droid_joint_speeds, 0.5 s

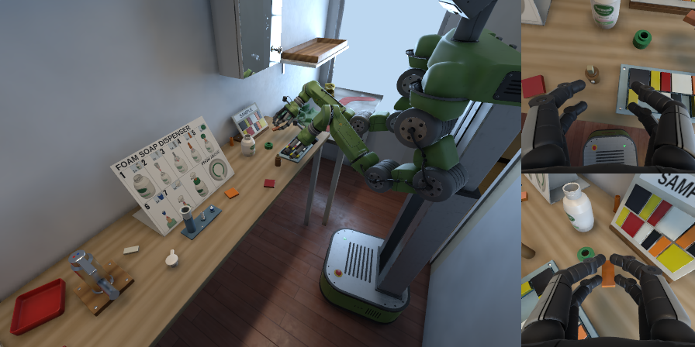R joints 14 -1 58 60 71 -104 74, 653 -185 97, 55 50 -67, 67 -74 0, 5, tips 18 -10 147, 18 10 146, -18 17 148, -18 -17 148. L joints -33 -37 84 72 18 -107 149, 506 7 88, 58 -4 -82, -6 -100 0, 65, tips 18 41 147, 18 -41 146, -18 -41 147, -18 40 147. Torso joints 659. Base. Camera 253 918 712, 32 -70 -63, -91 -40 -2

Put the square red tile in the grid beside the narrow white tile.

[-0.41, -0.99, 0.50, 0.77, -0.96, -0.04, 1.27, 0.95, 0.000, 0.000, 0.000, 0.000, 0.000, 0.000, 0.000, -0.011, -0.004, 0.000, 0.010, -0.004, 0.32, -0.41, -0.27, 0.58, -0.50, 0.59, -0.13, 0.48, 0.000, 0.000, 0.000, 0.000, 0.000, 0.000, 0.000, 0.000, 0.000, 0.000, 0.000, 0.000, 0.000, 0.000, 0.000, 0.000]
